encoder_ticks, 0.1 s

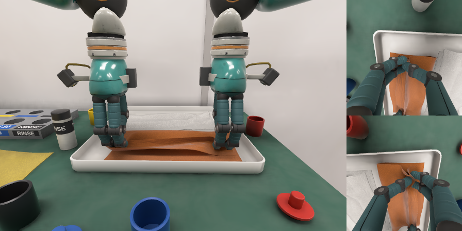R joints 105 50 -86 99 -87 78 73, 485 -93 851, -2 -1 -100, -100 2 2, 0, tips 0 7 140, 12 21 146, -12 19 146. L joints 106 53 -88 103 -87 76 71, 476 105 850, -1 1 -100, 100 -2 -1, 0, tips 0 4 141, 12 -2 144, -12 -4 145. Torso joints 428. Base. Head 0 20. Camera 195 0 1002, 94 0 -34, 0 -100 0
3247,2622,1073,3180,1055,2933,2873,0,0,7,140,12,21,146,-12,19,146,3257,2650,1048,3218,1057,2913,2854,0,0,4,141,12,-2,144,-12,-4,145,428,0,0,2048,2047,2276

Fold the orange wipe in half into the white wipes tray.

3245,2621,1073,3179,1055,2932,2872,0,0,26,126,12,-3,137,-12,-2,137,3256,2649,1048,3217,1057,2912,2853,0,0,-17,128,12,16,133,-12,17,133,428,0,0,2048,2048,2276
